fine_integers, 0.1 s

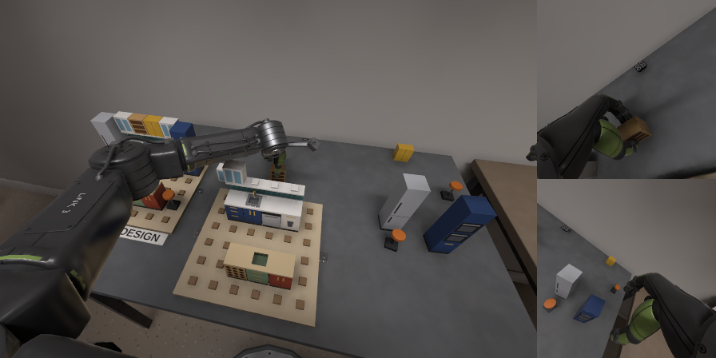R 462 -390 298, 1 1 -100, 100 0 1, 74, tips 15 2 124, 24 91 126, 7 91 125, -10 40 66, -21 39 59. L 627 97 52, 0 0 -100, -99 -13 0, 35, tips 15 -21 124, 24 -72 126, 7 -71 126, -10 -40 66, -21 -39 59. Base. Head 12 47. Camera 102 15 573, 66 14 -73, 21 -98 0
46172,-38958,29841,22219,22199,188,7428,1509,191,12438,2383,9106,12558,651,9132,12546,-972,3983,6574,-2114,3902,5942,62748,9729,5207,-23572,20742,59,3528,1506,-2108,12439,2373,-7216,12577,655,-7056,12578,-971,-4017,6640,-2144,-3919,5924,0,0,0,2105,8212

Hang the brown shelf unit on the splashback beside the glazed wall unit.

46155,-38967,29843,22225,22200,177,7436,1524,237,12432,2381,9124,12556,648,9150,12548,-975,3987,6589,-2091,3909,5901,62731,9714,4967,-23570,20741,52,1246,1506,-2993,12439,2374,-6383,12579,655,-6471,12580,-977,-3986,6598,-2155,-3920,5864,1,-6,-2,2101,8211
